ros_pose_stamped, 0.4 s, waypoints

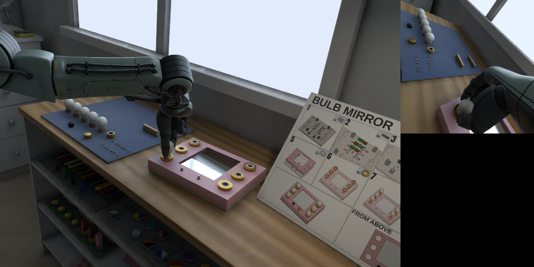R 532 -141 78, -1 0 -100, 77 64 0, 25, tips 20 33 149, 31 77 150, 7 77 149, -13 52 68. Base. Camera -21 -716 498, 69 58 -43, 67 -74 9
pose: {position: {x: 0.5318, y: -0.1409, z: 0.0781}, orientation: {x: -0.425, y: -0.905, z: 0.000, w: 0.005}}
gripper: {position: 0.0249}
thumb: {thumb_x: 0.0204, thumb_y: 0.0327, thumb_z: 0.1487}
index: {index_x: 0.0307, index_y: 0.0767, index_z: 0.1502}
middle: {middle_x: 0.0075, middle_y: 0.0767, middle_z: 0.1494}
ring: {ring_x: -0.0135, ring_y: 0.0519, ring_z: 0.0676}
base: {forward: 0.0000, left: 0.0000, turn_left: 0.000}

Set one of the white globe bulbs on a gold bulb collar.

pose: {position: {x: 0.5320, y: -0.1408, z: 0.0767}, orientation: {x: -0.655, y: -0.756, z: 0.000, w: 0.000}}
gripper: {position: 0.0098}
thumb: {thumb_x: 0.0194, thumb_y: 0.0458, thumb_z: 0.1457}
index: {index_x: 0.0297, index_y: 0.0705, index_z: 0.1478}
middle: {middle_x: 0.0075, middle_y: 0.0698, middle_z: 0.1464}
